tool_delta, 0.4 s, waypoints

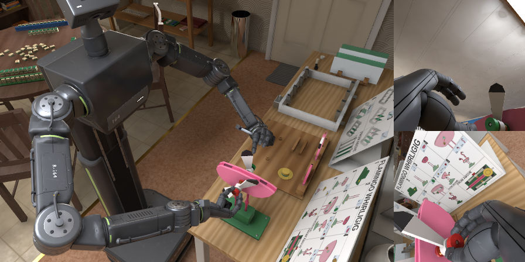R 84 761 503, 56 -2 83, 62 67 -40, 16, tips 13 25 105, 20 53 105, 5 55 105, -8 33 51, -17 33 46. L 181 760 687, -33 0 -94, -43 89 15, 36, tips 13 -15 105, 20 -64 106, 5 -64 106, -8 -34 55, -18 -33 50. Base. Camera 981, -3 70 71, 100 4 0

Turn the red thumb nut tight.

R500502498499498540485t500516495i499494499m500491497r499500498l500500498 L500500500500500500499t501500500i500500500m500500500r500500500l500500499 B500500500
